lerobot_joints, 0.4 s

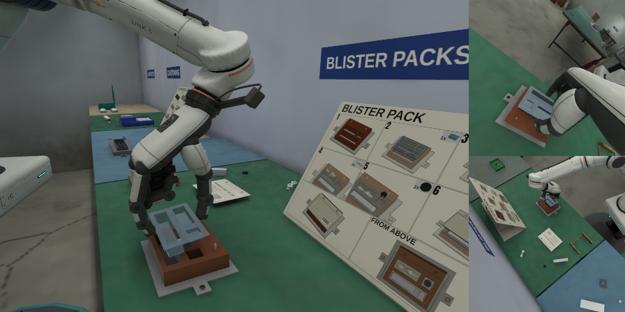R joints 22 43 73 -53 109 110, 570 -288 83, 8 5 -100, -95 -28 -9, 47, tips 22 20 177, 21 114 178, 9 62 103, -14 57 92, -30 56 83. Torso joints 485. Camera 589 -762 321, 17 95 -26, 98 -18 0
{"j1.pos": 21.7, "j2.pos": 43.4, "j3.pos": 73.3, "j4.pos": -53.2, "j5.pos": 109.3, "j6.pos": 110.2, "grip.pos": 35, "thumb_x.pos": 21.6, "thumb_y.pos": 19.6, "thumb_z.pos": 176.6, "index_x.pos": 21.2, "index_y.pos": 113.9, "index_z.pos": 177.7, "middle_x.pos": 8.5, "middle_y.pos": 62.2, "middle_z.pos": 102.9, "ring_x.pos": -14.0, "ring_y.pos": 57.1, "ring_z.pos": 91.6, "little_x.pos": -30.4, "little_y.pos": 55.6, "little_z.pos": 82.8, "t1.pos": 485.4}

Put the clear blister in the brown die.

{"j1.pos": 21.8, "j2.pos": 43.4, "j3.pos": 73.6, "j4.pos": -52.7, "j5.pos": 108.3, "j6.pos": 110.8, "grip.pos": 33, "thumb_x.pos": 21.9, "thumb_y.pos": 21.3, "thumb_z.pos": 176.5, "index_x.pos": 21.3, "index_y.pos": 112.2, "index_z.pos": 177.7, "middle_x.pos": 8.5, "middle_y.pos": 62.2, "middle_z.pos": 102.8, "ring_x.pos": -14.1, "ring_y.pos": 57.2, "ring_z.pos": 91.5, "little_x.pos": -30.0, "little_y.pos": 55.6, "little_z.pos": 83.3, "t1.pos": 485.3}
